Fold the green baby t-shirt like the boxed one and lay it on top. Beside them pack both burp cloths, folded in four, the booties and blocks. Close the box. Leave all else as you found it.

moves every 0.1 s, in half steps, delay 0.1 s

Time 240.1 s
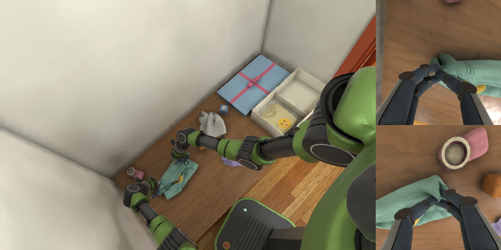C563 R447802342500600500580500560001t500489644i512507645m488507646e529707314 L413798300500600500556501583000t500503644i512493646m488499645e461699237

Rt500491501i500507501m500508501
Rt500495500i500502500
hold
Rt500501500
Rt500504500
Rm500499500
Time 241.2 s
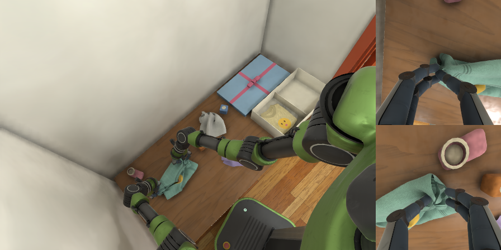C563 R447800342500600500580500560026t500477645i512521646m488521647e529707314 L412798300500600500556501583000t500503644i512493646m488499645e461699237

R517432488
R531436476
R541448468t500499500
R544458465
R538470469
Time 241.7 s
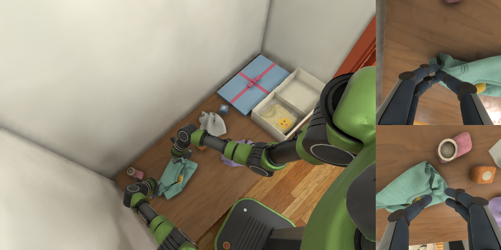C563 R451787339500600500580500560025t500479645i512521646m488521647e539711308 L412798300500600500556501583000t500503644i512493646m488499645e461699237

R532480474
R520488483
hold
hold
hold
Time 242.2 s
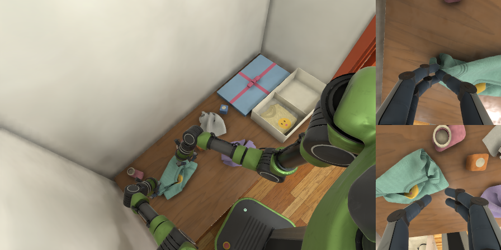C563 R456783334500600500580500560026t500478645i512521646m488521647e546713304 L413798300500600500556501583000t500503644i512493646m488499645e461699237

hold
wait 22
R495506506498504503500
R486514515495510506500
R476526525493516512500
R470536530491522516500
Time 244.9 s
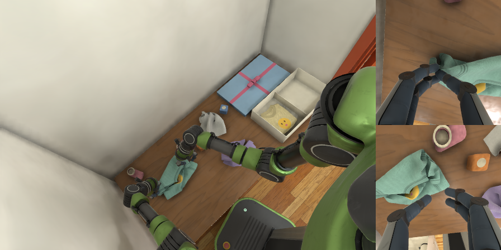C563 R456784335498600499581502558026t500478645i512521646m488521647e546713305 L413798300500600500556501583000t500503644i512493646m488499645e461699237

R470544530490524520500
R474550528489526522500
R482556521491524518500
R486558515494518515500
R492558507496512509500
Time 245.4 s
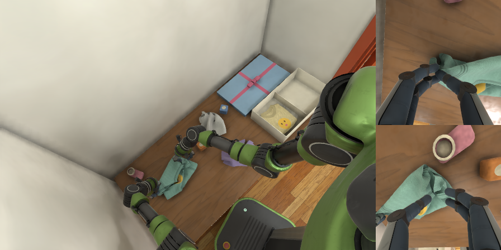C563 R449794341485599493589517543026t500478645i512521646m488521647e542712308 L412798300500600500556501583000t500503644i512493646m488499645e461699237

R496554502
R497544500
R498532499
R500518500
R502508497
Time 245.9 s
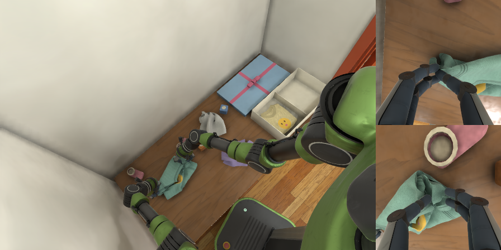C563 R447805342480598491590521537026t500478645i512521646m488521647e537710312 L412798300500600500556501583000t500503644i512493646m488499645e461699237

hold
hold
R501498498
hold
hold
hold
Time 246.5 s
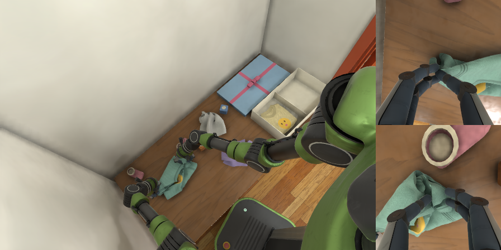C563 R447806342480598492590521538026t500478645i512521646m488521647e536710313 L412798300500600500556501583000t500503644i512493646m488499645e461699237

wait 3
R500502497506500485500t500505500i500496500m500494500
R497504498512500474500
R497502498511500476500t500505500i500496500m500494499
R498500499506500485500t500505500i500496500m500494499
Rt500505500i500496500m500495500
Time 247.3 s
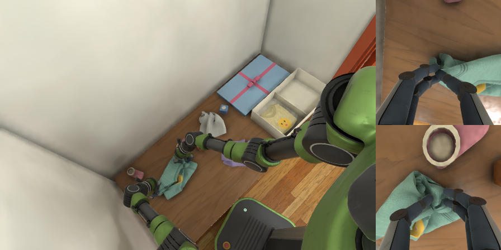C563 R447807342491600496592510538017t500483645i512517646m488515647e533709313 L413798300500600499556501583000t500503644i512493646m488499645e461699237

Rt500505500i500496500m500495500
R504498498t500505500i500496500m500495500
Rt500505500i500495500m500495500
Rt500505500m500495500
Rt500505500i500495500m500495500
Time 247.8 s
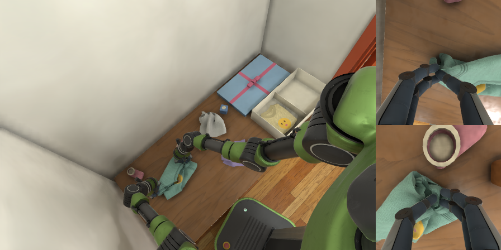C563 R447807342494600497592507538003t500490645i512511646m488508647e532708313 L413798300500600500556501583000t500503644i512493646m488499645e461699237

Rt500505500i500495500m500494500
Rt500506500i500495500m500494500
Rt500506499i500495500m500494499
Rt500502499i500494500m500495498
Rt500505498i500498499m500494498
